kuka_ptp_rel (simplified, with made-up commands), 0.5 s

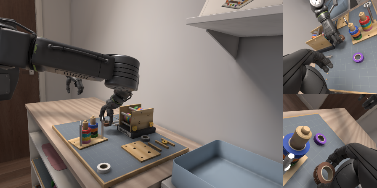R joints 79 29 -103 84 114 -46 -57, 500 -22 75, 0 0 -100, -11 99 0, 37, tips 13 13 104, 20 63 105, 6 63 105, -8 34 50, -18 33 46. L joints 80 75 -87 122 93 -49 -15, 440 217 190, 0 0 -100, -53 85 0, 53, tips 12 -6 104, 20 -72 105, 6 -72 105, -8 -34 56, -18 -33 50. Torso joints 729. Base. Camera 19 -768 401, 67 71 -20, 73 -68 6

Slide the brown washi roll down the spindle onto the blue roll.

R: PTP_REL {A1 10.03, A2 9.35, A3 -2.10, A4 21.82, A5 -3.90, A6 1.76, A7 15.09}
R: GRIP(22.6)
R: SET_ring({ring_x 0.1, ring_y 0.4, ring_z -1.4})
R: SET_little({little_x -0.3, little_y 1.0, little_z -1.7})
L: GRIP(52.5)
